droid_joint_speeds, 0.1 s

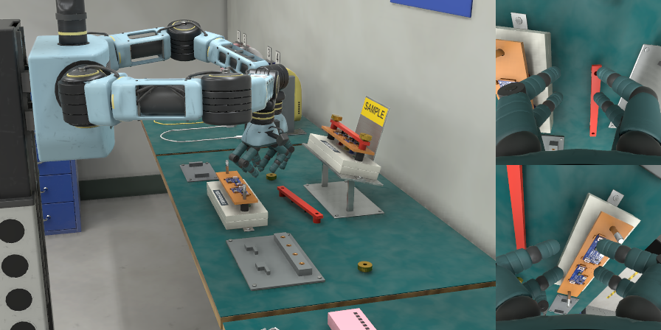R joints 94 31 -98 100 -85 80 44, 455 -69 909, -2 7 -100, -91 -41 -1, 36, tips 19 -26 111, 19 26 110, -19 26 111, -19 -26 111. L joints 98 19 -108 80 -79 77 64, 516 63 891, -2 0 -100, 99 11 -1, 42, tips 19 29 131, 19 -29 131, -19 -29 131, -19 29 131. Torso joints 662. Base. Camera 80 -1548 1436, 22 92 -31, 97 -23 0

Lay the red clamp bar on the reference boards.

[-0.03, 0.40, 0.00, -0.17, -0.01, 0.10, -1.27, 0.67, 0.000, 0.000, 0.000, 0.000, 0.000, 0.000, 0.000, 0.000, 0.000, 0.000, 0.000, 0.000, -0.33, -0.80, 0.03, -1.23, 0.03, 0.03, -0.27, 0.62, 0.000, 0.000, 0.000, 0.000, 0.000, 0.000, 0.000, 0.000, 0.000, 0.000, 0.000, 0.000, 0.000, 0.000, 0.000, 0.00]
